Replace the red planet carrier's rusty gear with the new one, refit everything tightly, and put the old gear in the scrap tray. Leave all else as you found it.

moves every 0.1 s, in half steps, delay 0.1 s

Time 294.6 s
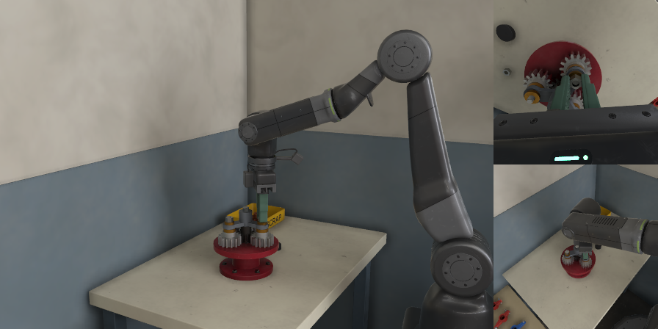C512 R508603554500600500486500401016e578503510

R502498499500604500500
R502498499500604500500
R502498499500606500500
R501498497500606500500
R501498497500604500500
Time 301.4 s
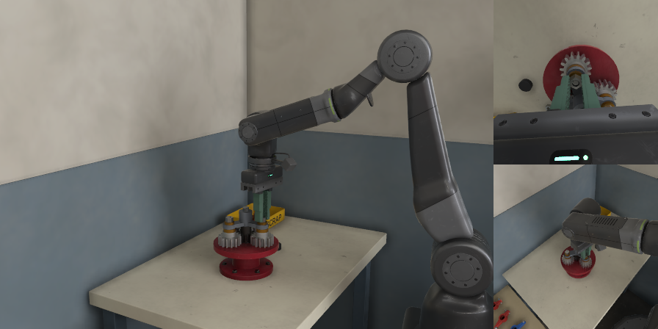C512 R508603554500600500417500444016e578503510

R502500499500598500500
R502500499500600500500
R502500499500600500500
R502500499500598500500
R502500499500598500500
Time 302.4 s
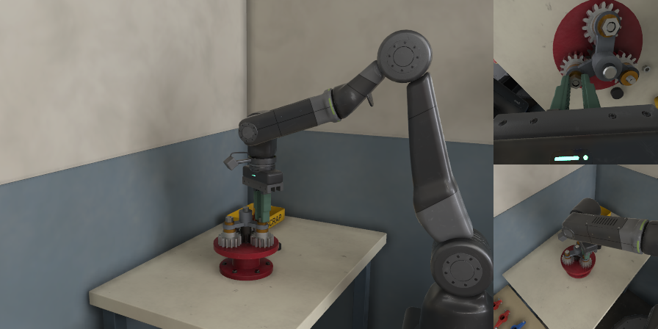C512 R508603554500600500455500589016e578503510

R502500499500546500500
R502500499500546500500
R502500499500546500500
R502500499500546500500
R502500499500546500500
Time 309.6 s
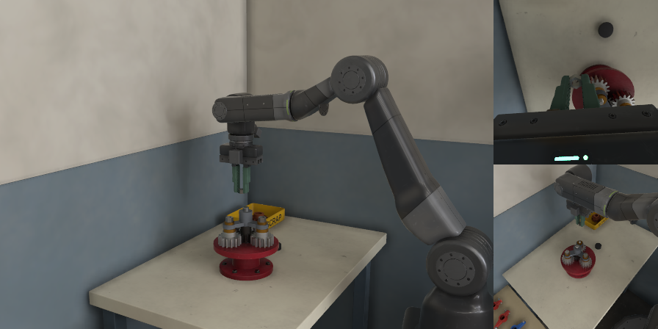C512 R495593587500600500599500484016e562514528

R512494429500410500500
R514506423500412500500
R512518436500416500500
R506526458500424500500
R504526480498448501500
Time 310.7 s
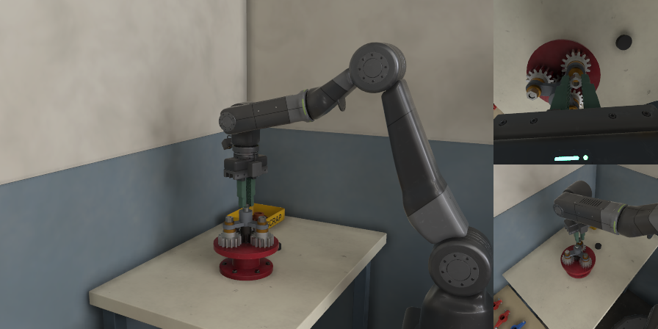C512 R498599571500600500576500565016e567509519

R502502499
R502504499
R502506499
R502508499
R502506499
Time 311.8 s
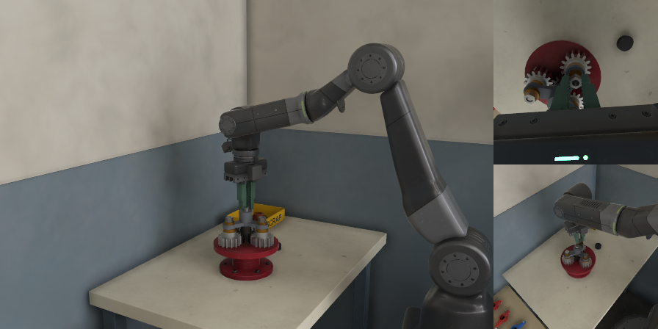C512 R498602571500600500584500554016e566509519

R502502499500606500500
R502502499500608500500
R502502499500608500500
R502502499500608500500
R502502499500608500500
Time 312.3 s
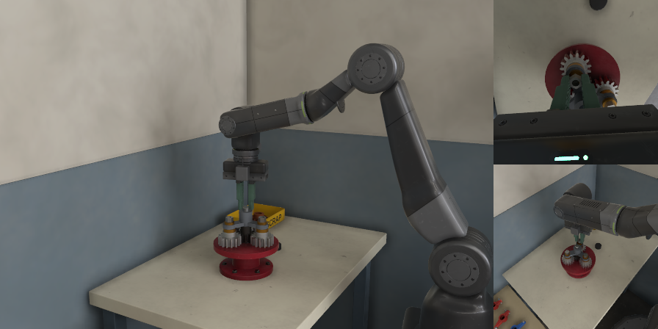C512 R498602571500600500590500457016e566509519

R502502499500606500500
R502502499500606500500
R502502499500608500500
R504502499500608500500
R504502499500608500500
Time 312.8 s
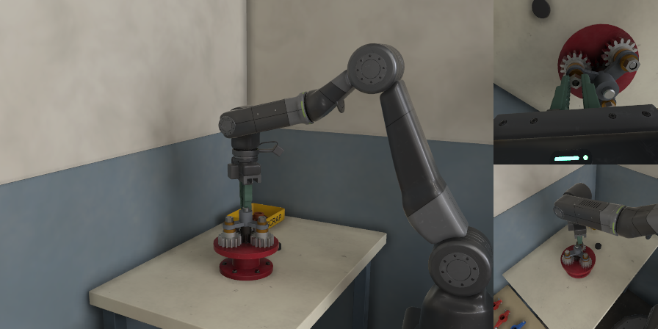C512 R498602572500600500500500400016e566509519

R504502499500608500500
R504502499500608500500
R504502499500608500500
R504502499500608500500
R503502497500608500500
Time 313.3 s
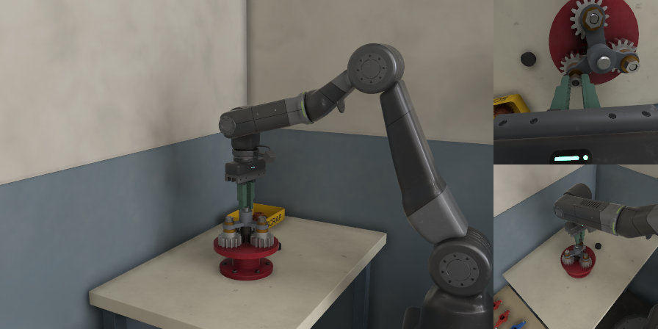C512 R498602572500600500421500439016e566509519

R503502497500608500500
R501502497500608500500
R501502497500606500500
R501502497500606500500
R501502497500608500500
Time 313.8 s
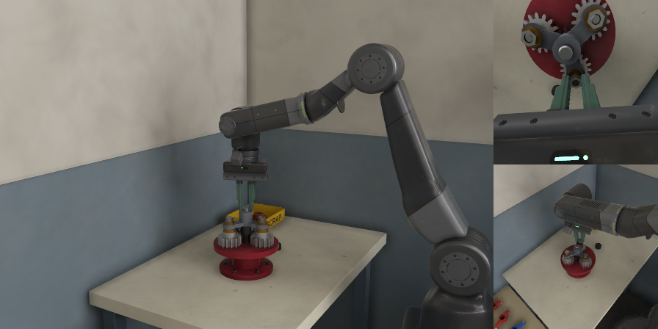C512 R498602572500600500407500536016e566509519

R501502497500608500500
R501502497500608500500
R501502497500608500500
R501502497500608500500
R501502497500608500500
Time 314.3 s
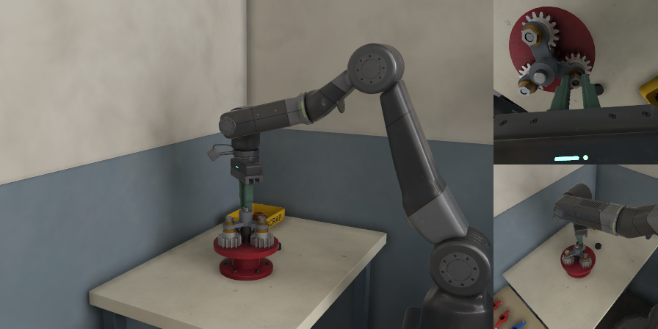C512 R498602572500600500482500598016e566509519

R501502497500600500500
R501502497500562500500
R502502499500522500500
hold
hold
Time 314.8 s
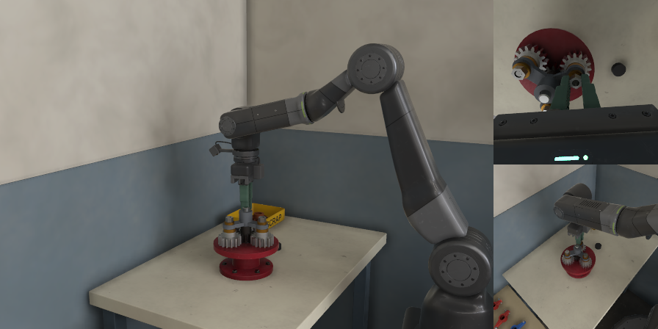C512 R498602572500600500530500595016e566509519

R502498499
hold
hold
hold
R502498499500500500510
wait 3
R501500497500484500500
R501500497500442500500
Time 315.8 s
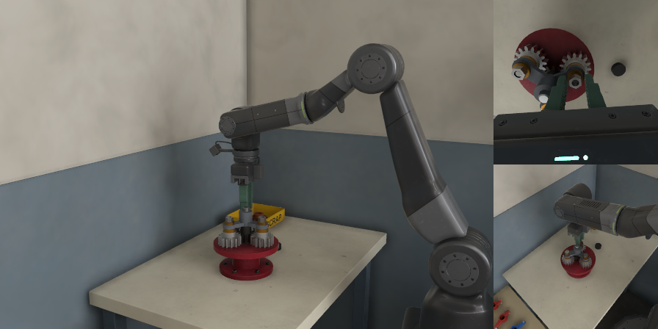C512 R498602572500600500528500596026e566509519

R502498499500408500500
R500498500500398500500
R500498500500396500500
R501500497500394500500
R501500497500396500500
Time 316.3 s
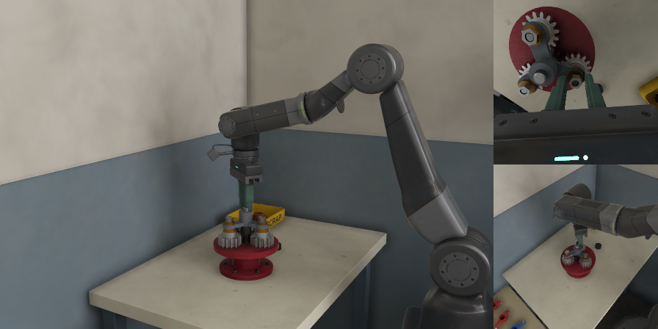C512 R498602572500600500444500583026e566509519

R502498499500396500500
R502498499500394500500
R502498499500396500500
R502498499500396500500
R502498499500396500500
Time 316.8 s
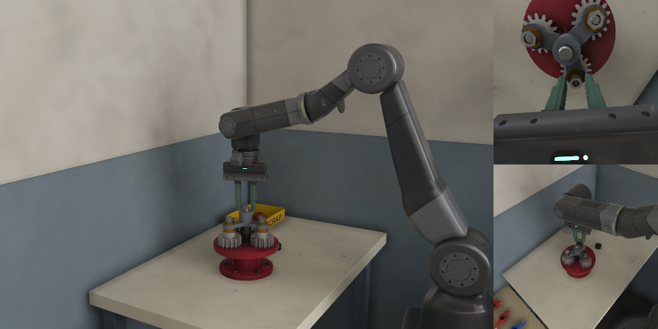C512 R498602572500600500400500497026e566509519

R501500497500396500500
R501500497500394500500
R502498499500394500500
R502498499500396500500
R502498499500396500500
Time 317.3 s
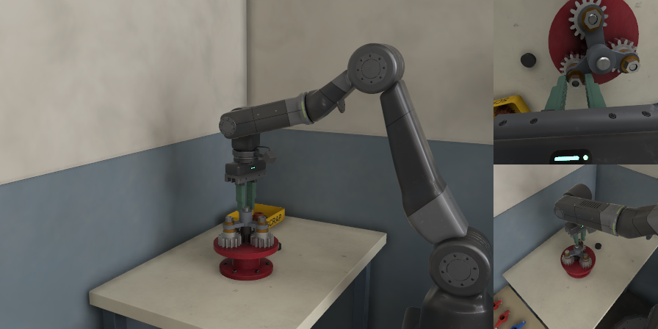C512 R498602572499600500458500409026e566509519

R502498499500396500500
R502498499500396500500
R501500497502396499500
R501500497502394499500
R502498499500394500500
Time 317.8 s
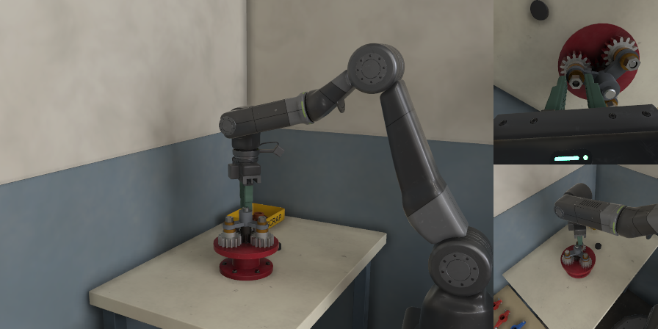C512 R498602571500600500555500416026e566509519

R502498499500396500500
R502498499500396500500
R501498497500396500500
R502498499500396500500
R502500499500412500474
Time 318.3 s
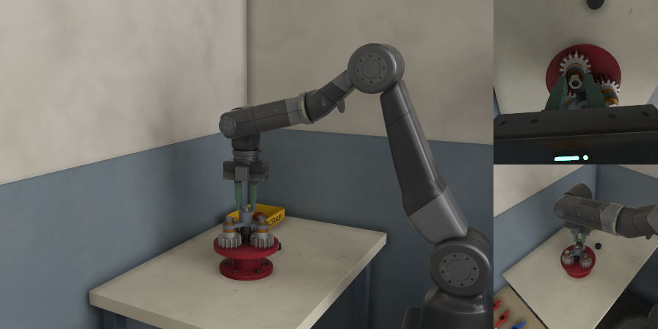C512 R498602572500600500600500501026e566509519

R502500499500452500500
hold
hold
R502498499
hold
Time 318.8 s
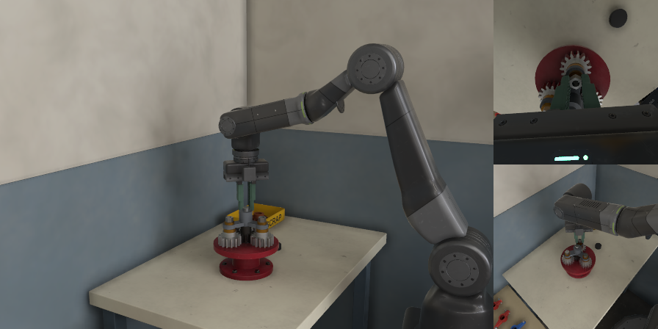C512 R498602572500600500598500522016e566509519

R502498499500518500500
R502498499500558500500
R502498499500590500500
R502498499500602500500
R502498499500606500500
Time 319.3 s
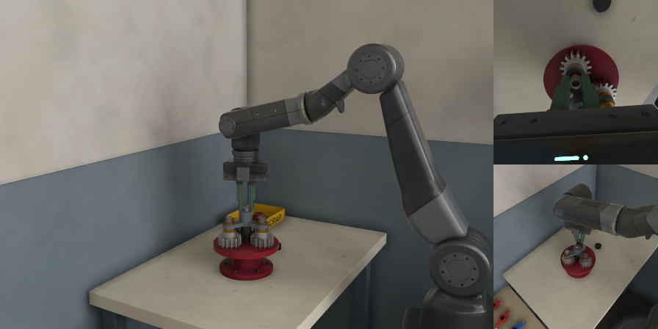C512 R498602572500600500593500463016e566509519

R502498499500606500500
R502498499500604500500
R502498499500604500500
R502498499500604500500
R502498499500604500500
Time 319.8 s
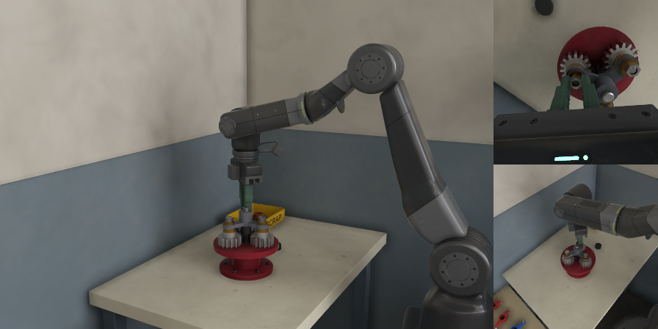C512 R498602572500600500509500400016e566509519

R502498499500606500500
R502498499500606500500
R502498499500604500500
R502498499500604500500
R502498499500604500500
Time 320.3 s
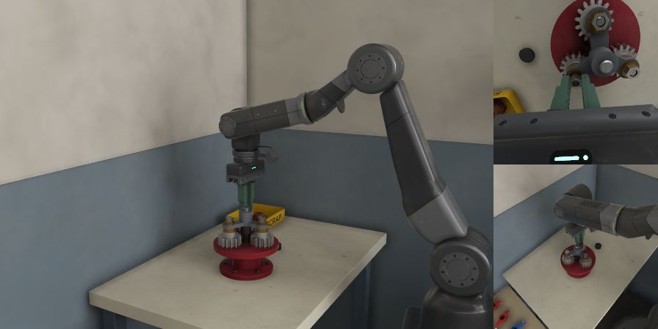C512 R498602572500600500427500432016e566509519

R502498499500604500500
R502498499500606500500
R502498499500606500500
R502498499500604500500
R502498499500604500500
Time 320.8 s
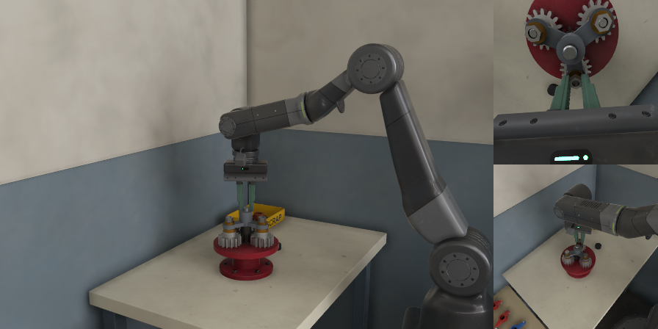C512 R498602572500600500403500525016e566509519

R502498499500604500500
R502498499500606500500
R502498499500606500500
R502498499500604500500
R502498499500604500500
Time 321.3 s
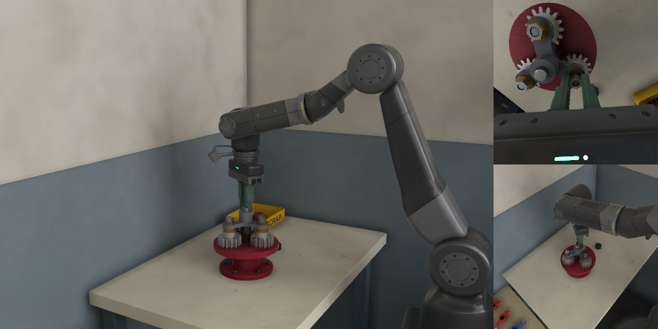C512 R498602572500600500470500595016e566509519

R502498499500604500500
R502498499500588500500
R502498499500548500500
hold
hold
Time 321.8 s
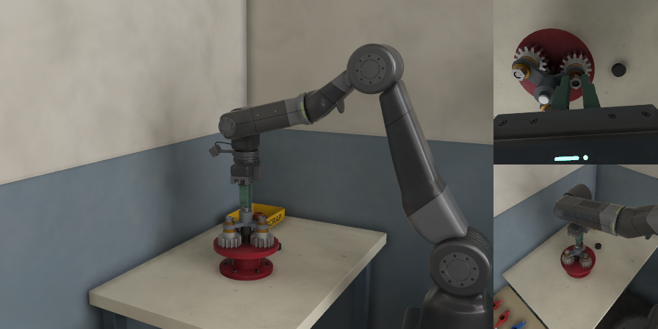C512 R498602572500600500530500595016e566509519

R502498499500500500510
hold
hold
hold
R501498497500496500500
R501498497500464500500
